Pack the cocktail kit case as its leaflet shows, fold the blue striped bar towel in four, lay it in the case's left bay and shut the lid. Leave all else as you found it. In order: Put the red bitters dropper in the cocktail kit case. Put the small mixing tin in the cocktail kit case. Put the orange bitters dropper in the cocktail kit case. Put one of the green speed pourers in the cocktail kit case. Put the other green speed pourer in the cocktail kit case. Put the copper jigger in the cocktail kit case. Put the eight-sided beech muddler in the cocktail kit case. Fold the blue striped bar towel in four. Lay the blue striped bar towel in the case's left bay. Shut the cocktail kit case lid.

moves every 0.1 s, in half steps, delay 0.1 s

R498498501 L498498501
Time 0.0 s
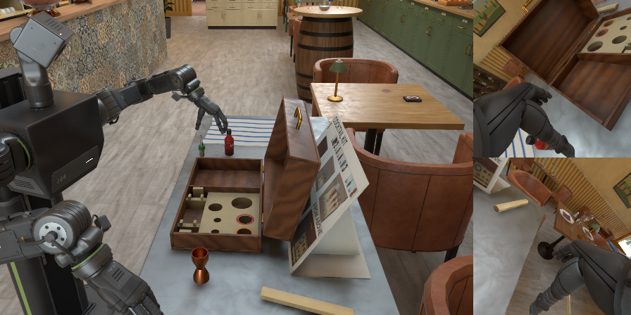C527 R456637371500600500594500466081t513490603i518589604m503590605r489590602l476588586e361609380 L475637575500600500406500534080t513510603i518411604m503410605r489410602l476412586e401618631

R498494501 L498494501
R498484501e502484499 L498484501e502484499
R498468501e500468500 L498468501e500466500
R497450499e500452500 L497450499e500450500
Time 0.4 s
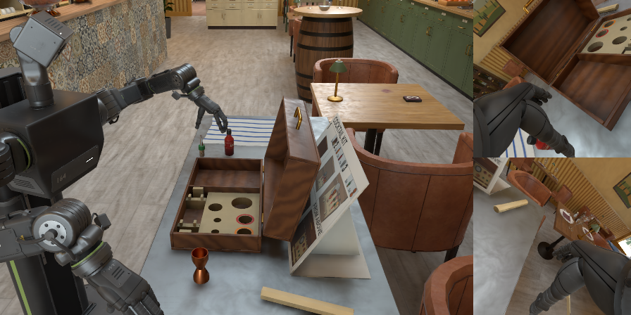C527 R456636371500600500594500466081t513490603i518589604m503590605r489590602l476588586e361609380 L475635575500600500406500534080t513510603i518411604m503410605r489410602l476412586e401618631

R497436499e503444501 L497438499e504444500
R497432499e503442501 L497432499e506444499
R498436501e503444501 L498436501e504442500
R498444501e503448501 L498444501e502446499
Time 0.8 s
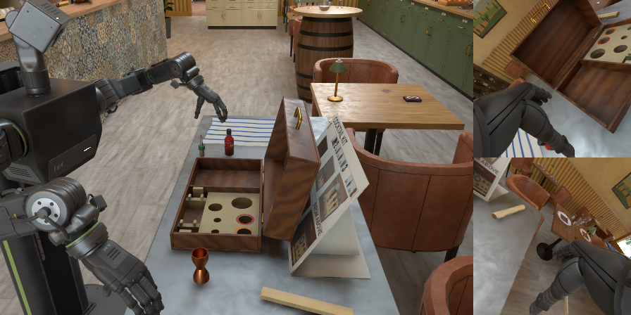C527 R456625371500600500594500466081t513490603i518589604m503590605r489590602l476588586e361600380 L475624575500600500406500534080t513510603i518411604m503410605r489410602l476412586e401609631

R498446501e502448499 L498448501e500446500
R498446501e500446500 L498446501e500446500
R498444501e500444500 L498444501e500442500
R498450501e500444500 L498448501e498444501
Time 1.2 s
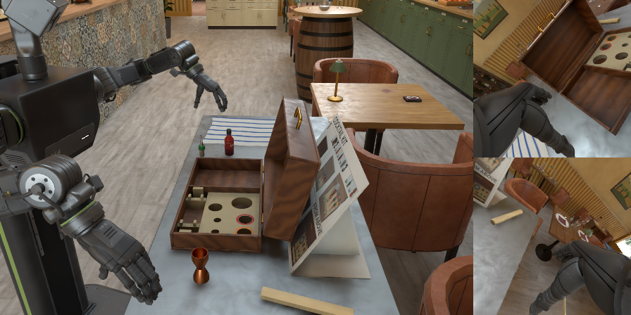C527 R456616371500600500594500466081t513490603i518589604m503590605r489590602l476588586e361590380 L475615575500600500406500534080t513510603i518411604m503410605r489410602l476412586e402599631

R498460501e498450501 L498460501e496448500
hold
hold
hold
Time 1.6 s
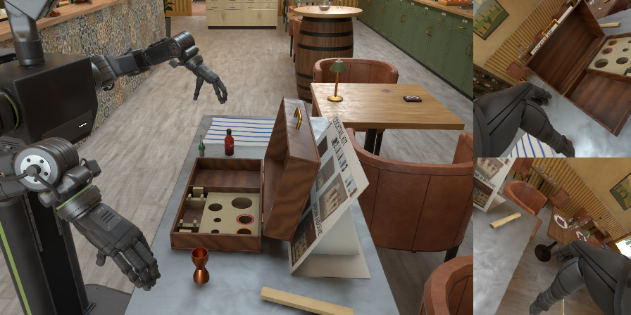C527 R456610371500600500594500466081t513490603i518589604m503590605r489590602l476588586e361582380 L475609575500600500406500534080t513510603i518411604m503410605r489410602l476412586e401591631

R498496501
hold
hold
hold
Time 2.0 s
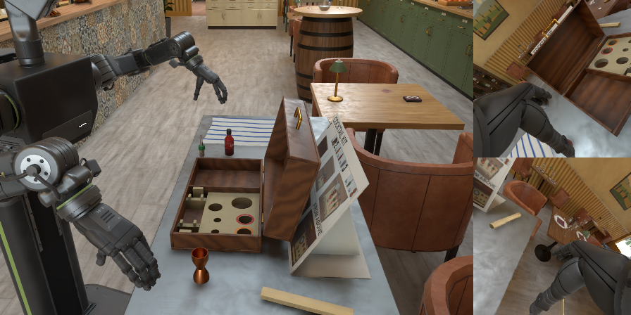C527 R456609371500600500594500466081t513490603i518589604m503590605r489590602l476588586e361582380 L475609575500600500406500534080t513510603i518411604m503410605r489410602l476412586e401591631

Lr500501500
Li501500500r500515501l500505502
Li502500500m501500500r500540492l503528506
Lm502500500r502553468l506550491
Lr502539454l506548467
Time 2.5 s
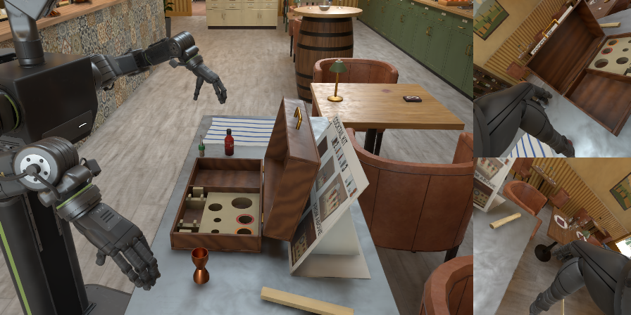C527 R456609371500600500594500466081t513490603i518589604m503590605r489590602l476588586e361582380 L475609575500600500406500534080t513510603i519411604m504410605r489438600l478429591e401591631

Ll502527460
Ll501506474
Ll501499492
Lr500500498l501500498
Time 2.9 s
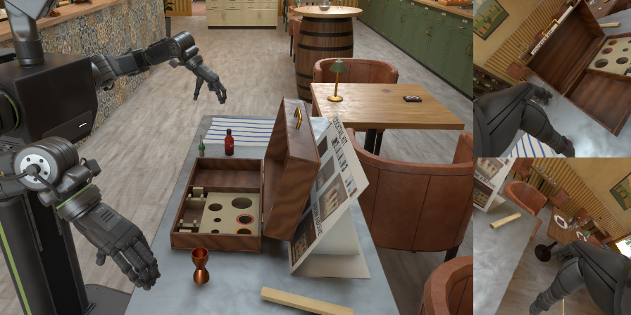C527 R456609371500600500594500466081t513490603i518589604m503590605r489590602l476588586e361582380 L475609575500600500406500534080t513511603i520411604m505410605r491466557l482468553e401591631

L497498499
L500500496l500500498
L502502490497502499500
L507506483496502500500e518506495
L510510477494502501500e524512494
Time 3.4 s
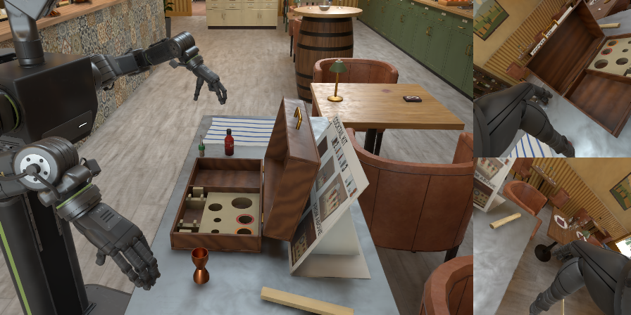C527 R456609371500600500594500466081t513490603i518589604m503590605r489590602l476588586e361582380 L475609574500600499406500535080t513511603i520411604m505410605r491466556l482468551e401590631

L514512470494502501500e530512493
L515516465492504502500e532508492
L518516461492504502500e537506490
L520516456494504501500e540504490
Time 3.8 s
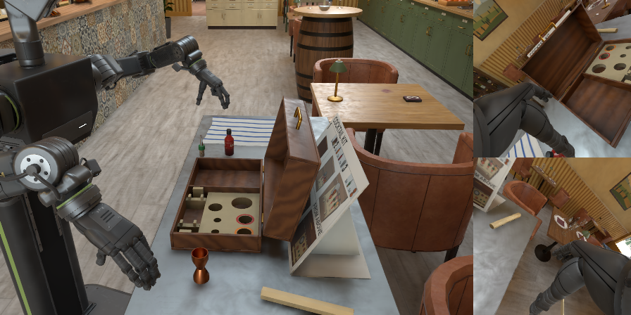C527 R456609371500600500594500466081t513490603i518589604m503590605r489590602l476588586e361582380 L478612569498600496407500536080t513511603i520411604m505410605r491466555l482468551e406592630

L522516455496504500500e546498485
L522518452498504501500e547494487
L523518457498504501500e544486486
L524518463500502500500e541482488
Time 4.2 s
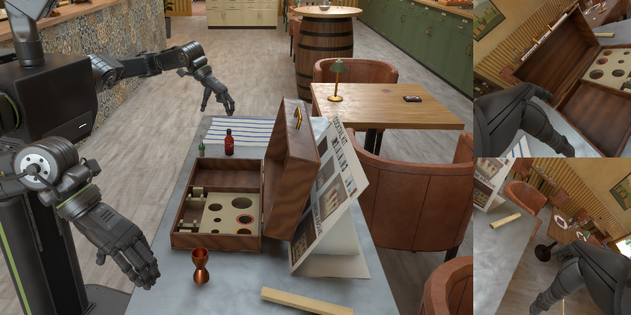C527 R456609371500600500594500466081t513490603i518589604m503590605r489590602l476588586e361582380 L482615560497600493408500538080t513511603i520411604m505410605r491466555l482468551e413592628

L524518472504500498500e538476487
L524518481505498497500e531470491
L524518494508494498500e527462491
L524518508510490497500e520460494
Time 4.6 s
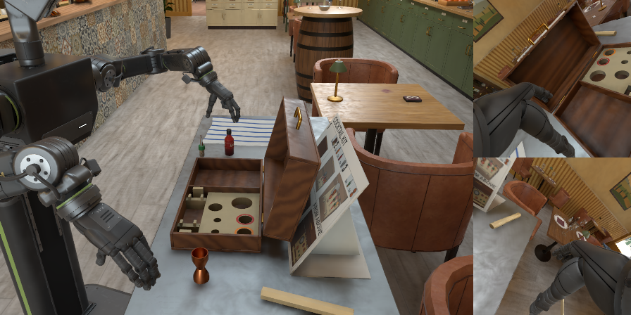C527 R456609371500600500594500466081t513490603i518589604m503590605r489590602l476588586e361582380 L487618556498600496408500538080t513511603i520411604m505410605r491466555l482468551e420588626

L524516524510486497500e506456499
L523516540510482497500e499456503
L522518554510480497500e489452506
L519518567509478495500e481460507
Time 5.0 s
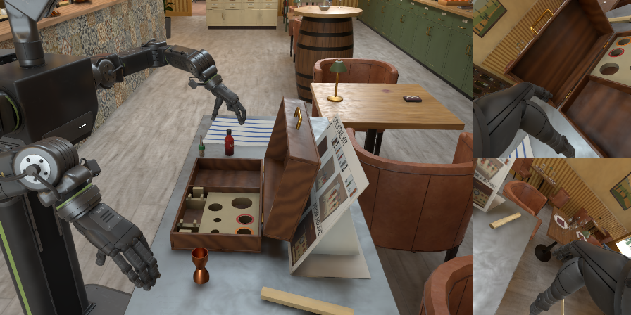C527 R456609371500600500594500466081t513490603i518589604m503590605r489590602l476588586e361582380 L491621560499600502405499530080t513511603i520411604m505410605r491466555l482468551e422581626

L517516579509474495500e474474511
L510518585507472496500e467488515
L505520588505472497500e466492513
L499524589503472496500e462496513
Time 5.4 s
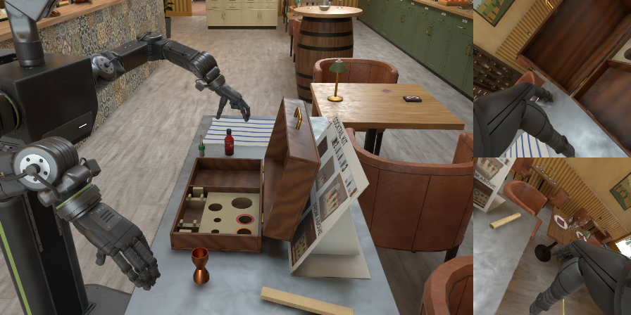C527 R456609371500600500594500466081t513490603i518589604m503590605r489590602l476588586e361582380 L495625573501600506401500515080t513511603i520411604m505410605r491466555l482468551e418574627

L494526584499472498500e460500514
L490528580497472499500e458508515
L486528573496476500500e462512513
L484530565496478500500e466510509
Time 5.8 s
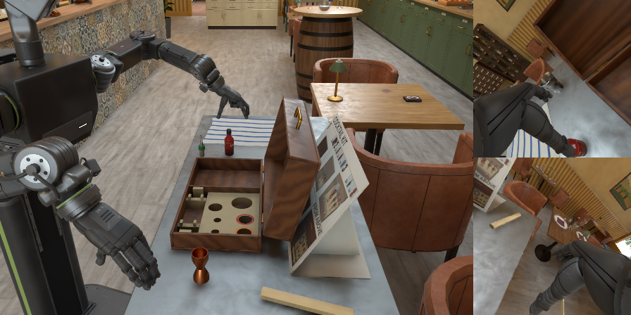C527 R456609371500600500594500466081t513490603i518589604m503590605r489590602l476588586e361582380 L494629588501600505400501499080t513511603i520411604m505410605r491466555l482468551e410574630

L483530554496480500500e471512509
L484528542496482500500e474514507
L486522534494486501500e480518506
L487522527495490503500e484512504
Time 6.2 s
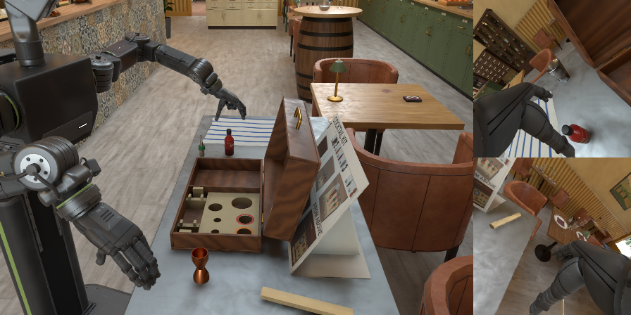C527 R456609371500600500594500466081t513490603i518589604m503590605r489590602l476588586e361582380 L491634597501600502401501487080t513511603i520411604m505410605r491466555l482468551e404576631

L490516519496492502500e490510503
L492510511
hold
hold
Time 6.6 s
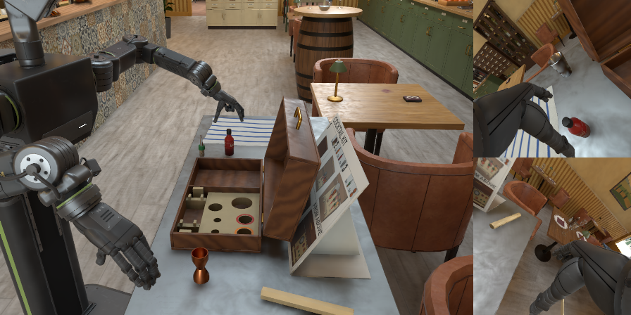C527 R456609371500600500594500466081t513490603i518589604m503590605r489590602l476588586e361582380 L490637600500600500402500483080t513511603i520411604m505410605r491466555l482468551e402578632

hold
hold
hold
L496498500
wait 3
L498526501t500497501i500506501m500503500
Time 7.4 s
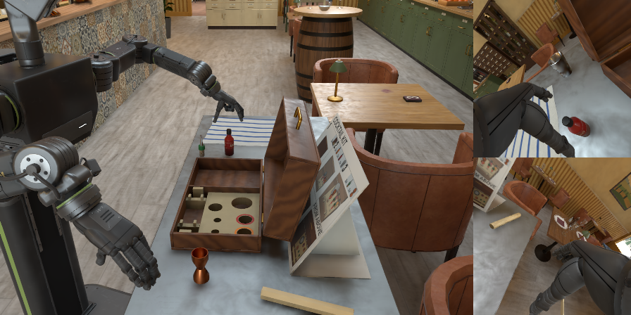C527 R456609371500600500594500466081t513490603i518589604m503590605r489590602l476588586e361582380 L490637600500600500402500483080t513511603i520411604m505410605r491466555l482468551e402578632

L498550501t500492501i500511501m500508500
L498562501t500488501i500514501m500512500
L498552501t500489500i500512500m500512500
L498534501t500489500i500511500m500512500
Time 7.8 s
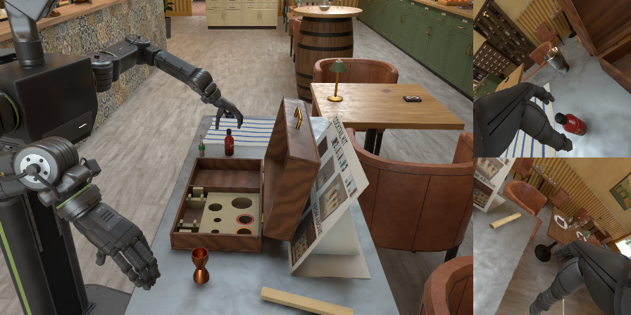C527 R456609371500600500594500466081t513490603i518589604m503590605r489590602l476588586e361582380 L490645600500600500402500483066t513501605i520424606m505420605r491466555l482468551e403578632

Lt500488500i500511500m500512500
L498504501t500486500i500510500m500512500
Li500505500m500505500
Lt500497500i500503500m500505500
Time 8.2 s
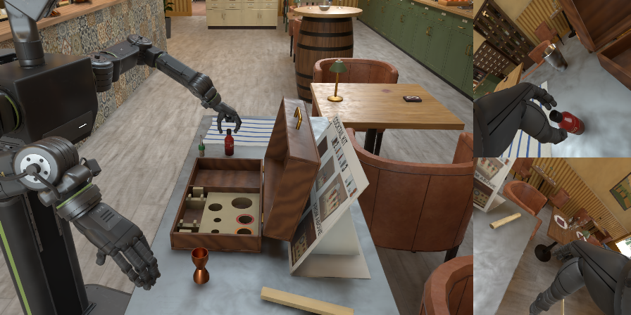C527 R456609371500600500594500466081t513490603i518589604m503590605r489590602l476588586e361582380 L490648600500600500402500483038t513487605i520437606m505434605r491466555l482468551e405578631

Lt500501500m500501500
Lt500493499i500506499m500505499r500500499l500499499
Lt500498500i500503500m500503500r501500500
Lt500496500i500505500m500505500
Lt500497500i500504500m500504500r500500501
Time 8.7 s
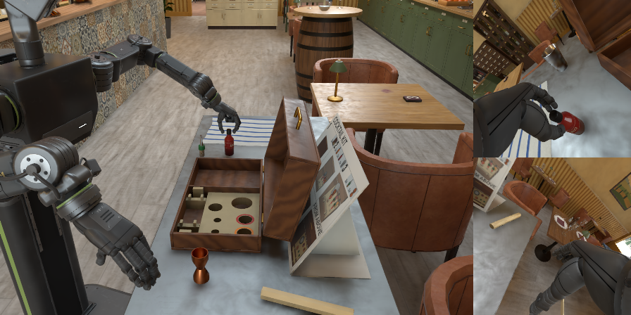C527 R456609371500600500594500466081t513490603i518589604m503590605r489590602l476588586e361582380 L490648600500600500402500483028t513481604i520441605m505439605r492466555l482467550e405578631

Lt500496500i500505500m500505500
Lt500496500i500505500m500505500
Lt500496500i500505500m500504500
Lt500496500i500505500m500505500
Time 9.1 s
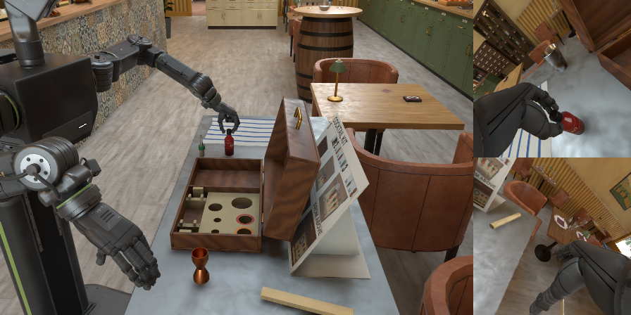C527 R456609371500600500594500466081t513490603i518589604m503590605r489590602l476588586e361582380 L490648600500600500402500483020t513478604i520446605m505444605r492466556l482467550e405578631

Lt500496500i500505500m500505500
Lt500501500i500501500m500505500
Lm500505500
Lt500491498i499505499m500502499r500500499
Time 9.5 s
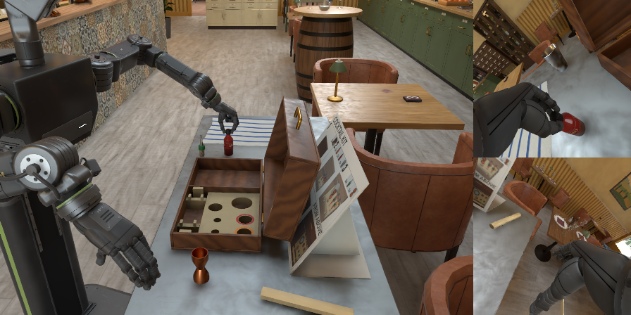C527 R456609371500600500594500466081t513490603i518589604m503590605r489590602l476588586e361582380 L490648600500600500402500483014t513476605i520450606m505449606r492466556l482467550e405578631

Lt501482495i499509497m500504497r500500497l501500498
L497494499t501485496i499507498m500503498
L497468490499502498500t501486495i499507497m500505497
L500438478499504498500t502486495i498508497m499507497r500500498l500500498
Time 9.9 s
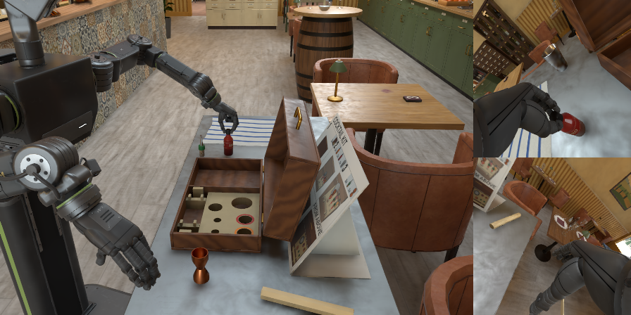C527 R456609371500600500594500466081t513490603i518589604m503590605r489590602l476588586e361582380 L490648600500600500402500483012t513475604i520451606m505449605r492466554l482467548e405578631

L504410451499512498500r500500498
L508396424500518500500t502486496r500500498l500500498
L510394402500524500500t502484495i498509497r500500498l500500498
L511400391500526500500t502482494i498510496m500508496r500500498
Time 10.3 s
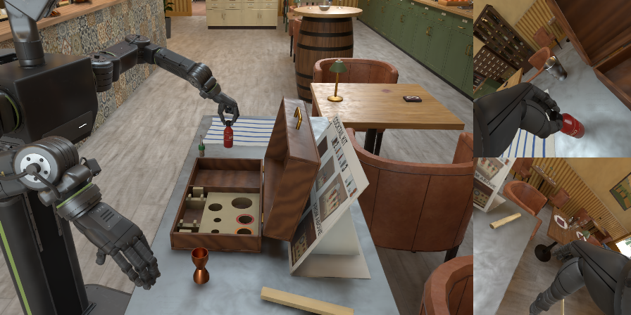C527 R456609371500600500594500466081t513490603i518589604m503590605r489590602l476588586e361582380 L491635593501600500401501488011t513474604i520451606m504450605r492467551l482467546e405578631

L511416379499526498500t502480493i498511496m500509496r500500498l500499498
L512434372499526498500r500499498
L514456362499526498500
L514474358499526498500r500499499l500499499
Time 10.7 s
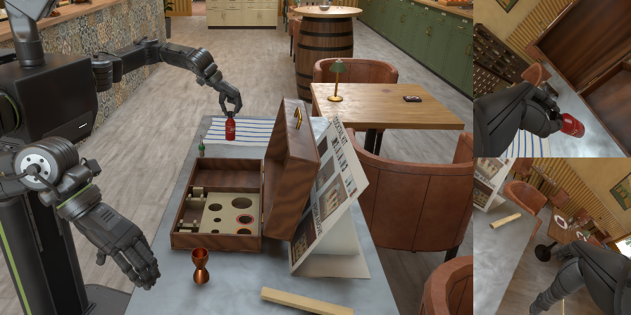C527 R456609371500600500594500466081t513490603i518589604m503590605r489590602l476588586e361582380 L493620573501600500400501503011t513474604i520451606m504450605r492466549l482466544e416579628

Re502500499 L514486355499526498500e608510439
L514494355499526498500e608506430
L514496355499526498500i498512495r500499499
L514498353499526498500
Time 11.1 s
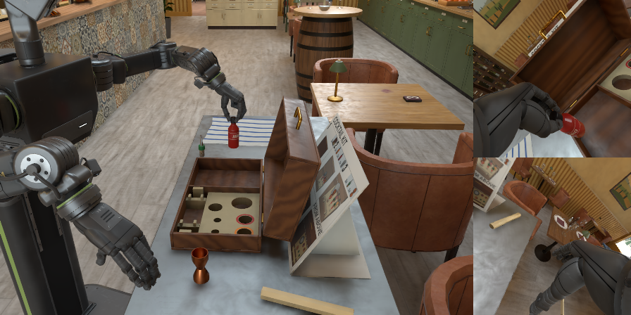C527 R456609371500600500594500466081t513490603i518589604m503590605r489590602l476588586e361582380 L496617548501600500402501519011t513474604i520451606m504450605r492466548l482465543e434581618

L514498353499524498500e592496404
L514498353499524498500e584490397
L514502355498526496500e575490393
L514510355498526496500e566500389
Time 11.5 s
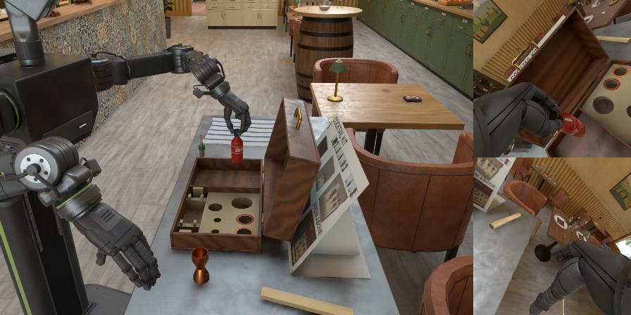C527 R456609371500600500594500466081t513490603i518589604m503590605r489590602l476588586e361582380 L499617522502600500406502533010t513474604i520451605m504450605r492465547l482465543e451581602

L514522358498526496500e556510387
L515532361497524499500e548514385
Re502494499 L515542368497524499500
L513550383499522498500
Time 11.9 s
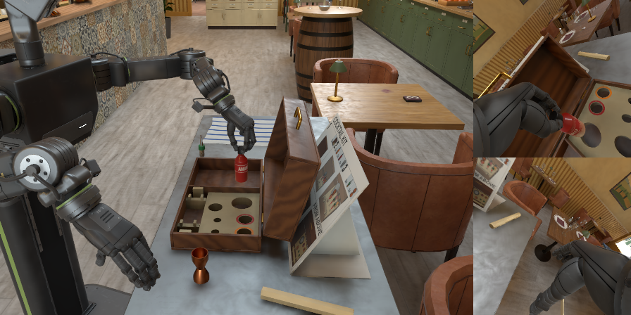C527 R456609371500600500594500466081t513490603i518589604m503590605r489590602l476588586e361583380 L502620497502600499412503548010t513474604i520451605m504450605r492465547l482465543e461581582

L508554417498516496500
L505556453
L502540483
L501522497497502499500
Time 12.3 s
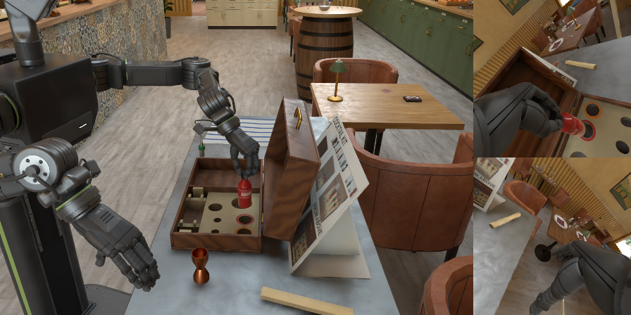C527 R456610370500600500594500466081t513490603i518589604m503590605r489590602l476588586e360581380 L504629480503600499418503556010t513474604i520451605m504450605r492465547l482465543e465585568

hold
hold
hold
hold
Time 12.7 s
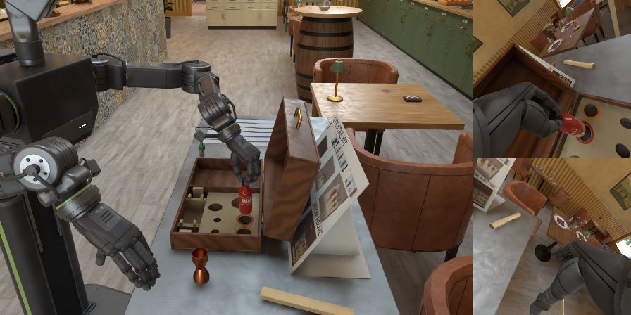C527 R456609371500600500594500466081t513490603i518589604m503590605r489590602l476588586e360581380 L504632479503600498418504557010t513474604i520451605m504450605r492465547l482465543e465587567

hold
L498498505
hold
L498498505
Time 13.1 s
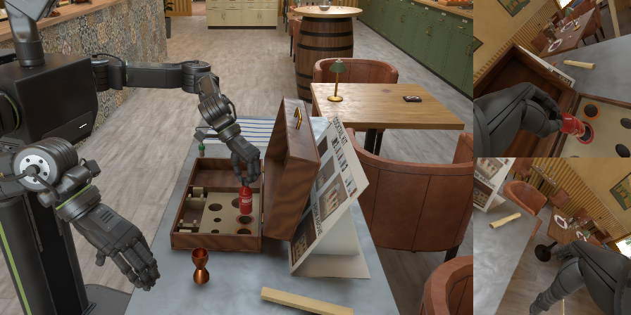C527 R456610371500600500594500466081t513490603i518589604m503590605r489590602l476588586e360581380 L504632479503600498418504557010t513474604i520451605m504450605r492465547l482465543e465587568

hold
hold
hold
L499516503501500502500
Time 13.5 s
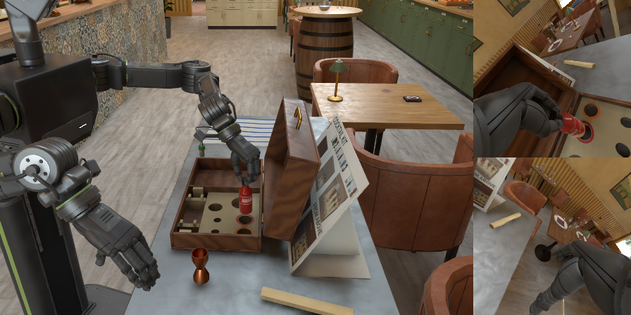C527 R456609371500600500594500466081t513490603i518589604m503590605r489590602l476588586e360581380 L504632479503600498418504557010t513474604i520451605m504450605r492465547l482465543e465587568

L498532501502500504500
L498538501
L498534501
L499532503
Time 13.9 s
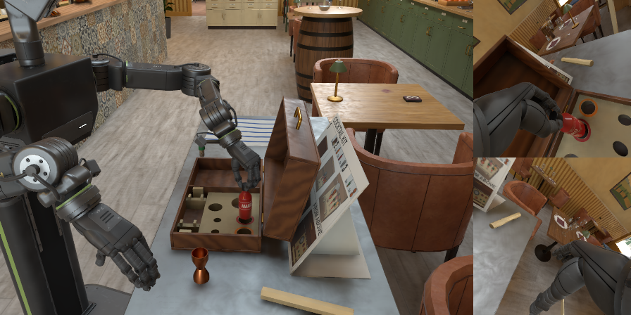C527 R456610371500600500594500466081t513490603i518589604m503590605r489590602l476588586e360581380 L504637479502600499418502557010t513474604i520451605m504450605r492465547l482465543e465589567

L499530503
L497532504
L497532504
L499524503
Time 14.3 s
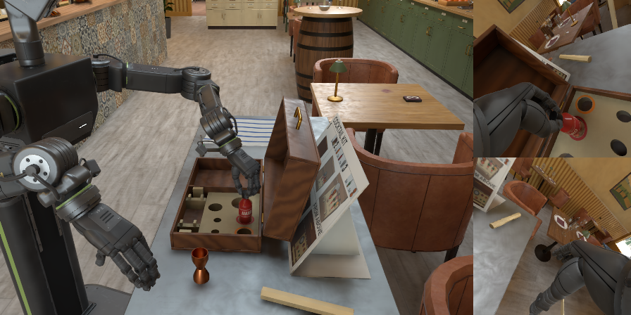C527 R456609371500600500594500466081t513490603i518589604m503590605r489590602l476588586e360581380 L504643479501600499418502557010t513474604i520451605m504450605r492465547l482465543e465592567

L498514501
hold
hold
hold
L499500503
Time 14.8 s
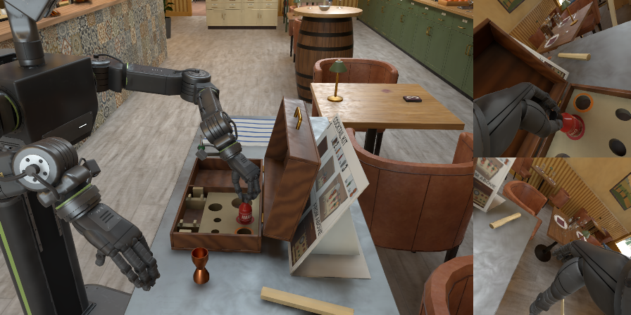C527 R456609371500600500594500466081t513490603i518589604m503590605r489590602l476588586e360581380 L504646479502600499418502557010t513474604i520451605m504450605r492465547l482465543e464594566

hold
Lt501485495i498509497m500507497r500499500
Lt500495499i499503499m500502499
L499498503t500501500i500499500m500499500r500501500
L499496503t500501500i500499500m500499500r500501500
Lt500502500i500498500m500498500
L499494503t500502500i500498500m500498500
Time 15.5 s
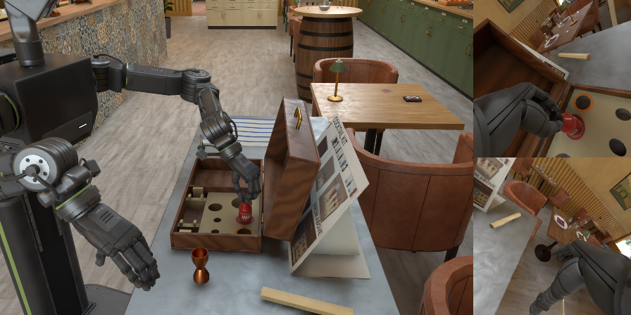C527 R456610371500600500594500466081t513490603i518589604m503590605r489590602l476588586e360582380 L504646479502600499418502557014t513476604i520450606m504448605r492465547l482465543e464594566

L497490504t500505500i500493500m500494500r500500501l500501501
L496464505i500493500l500500502
L485440510t500502500r500501505l500502504
L451442535m501498500r500501504l500501502
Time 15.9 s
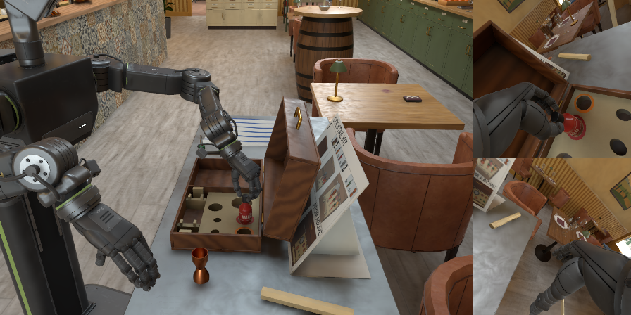C527 R456610371500600500594500466081t513490603i518589604m503590605r489590602l476588586e360582380 L504644479502600499418502557023t512480604i520444606m504444605r492465548l481465544e464593567

L413462563501500502500l501502503e488476572
L384484585r500500504l501501504
L373494593502500504500
L371498594r500500502l500500502
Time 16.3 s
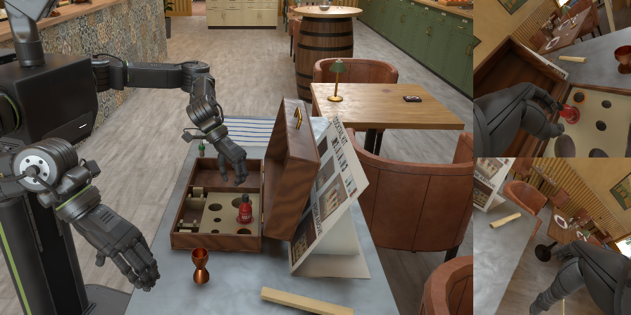C527 R456610371500600500594500466081t513490603i518589604m503590605r489590602l476588586e360582380 L493636487502600499418502557026t512480604i520442606m505442605r492466553l482467548e463589577

L375500590r500500501e463494585
L393500576504500503500e469484566
L416500560e477476546
L449500536
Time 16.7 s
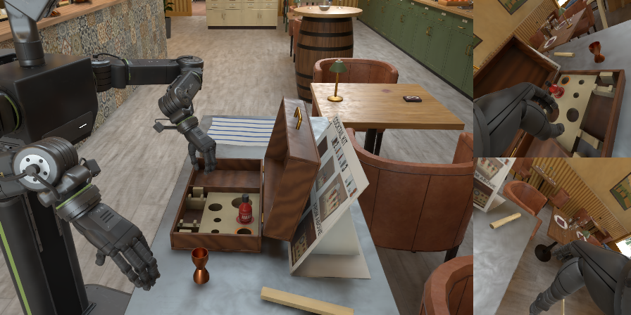C527 R456609371500600500594500466081t513490603i518589604m503590605r489590602l476588586e361582380 L472636502501600499418502557026t512480604i520442606m505442605r492466555l482468550e456588593

L475502517502500504500
hold
hold
hold
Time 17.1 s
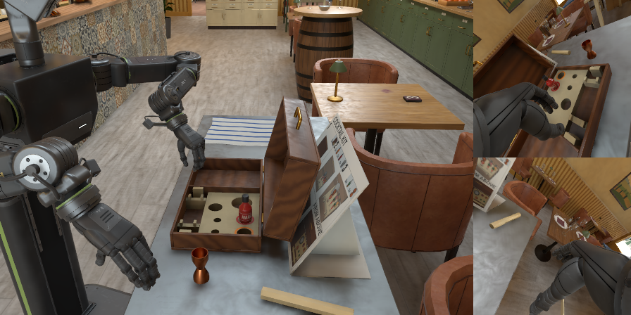C527 R456609371500600500594500466081t513490603i518589604m503590605r489590602l476588586e361582380 L465636507500600500418500557026t512480604i520442606m505442605r492466555l482468550e455586596

hold
B502506497
B504517491
B508530485
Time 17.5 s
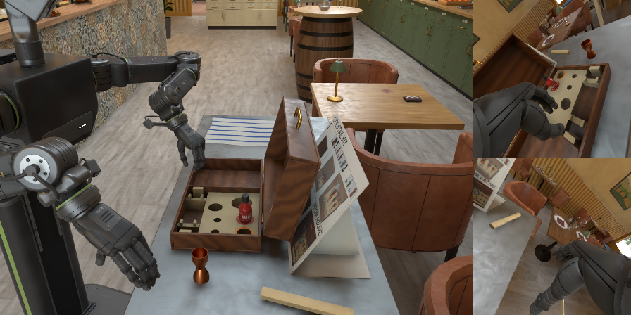C527 R456610371500600500594500466081t513490603i518589604m503590605r489590602l476588586e361582381 L465636507500600501418500557026t512480604i520442606m505442605r492466555l482468550e455586596

B511541479
B514550475
B516557471
L498498501 B517561469
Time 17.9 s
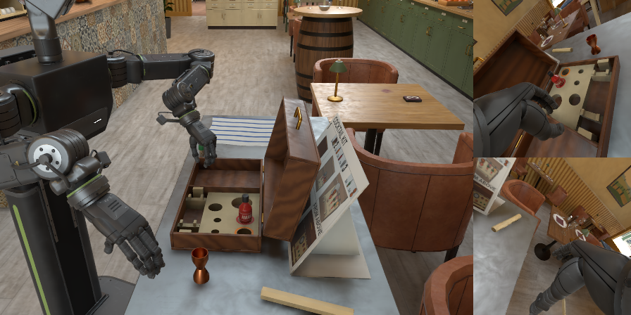C527 R458609379500600500592500460081t513490603i518589604m503590605r489590602l476588586e363582394 L475636514500600500421500562026t512480604i520442606m505442605r492466555l482468550e469586604

B518563467
B518563467
B517560469
B515555472
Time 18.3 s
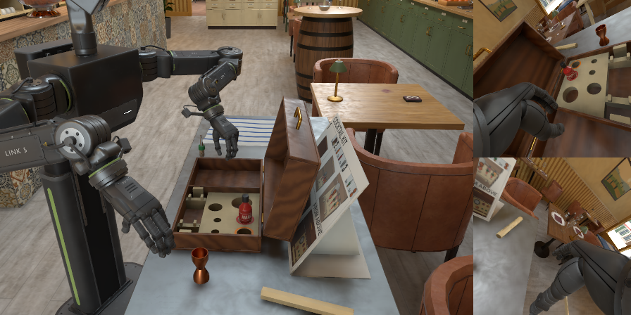C527 R461609392500600500588500452081t513490603i518589604m503590605r489590602l476588586e368582416 L491636525500600500428500569026t512480604i520442606m505442605r492466555l482468550e494586615

B513547476
B511538480
B507526486
B504514493
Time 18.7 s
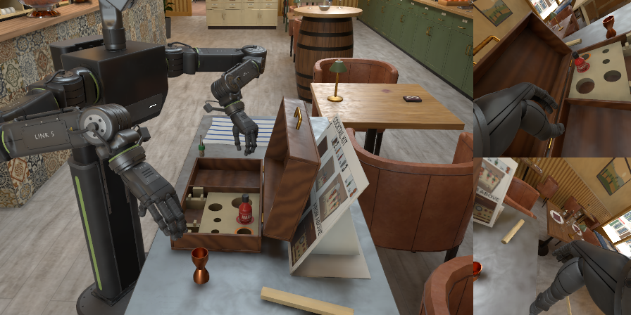C527 R465609402500600500584500445081t513490603i518589604m503590605r489590602l476588586e373582433 L505636533500600500433500574026t512480604i520442606m505442605r492466555l482468550e514586621

hold
hold
hold
hold
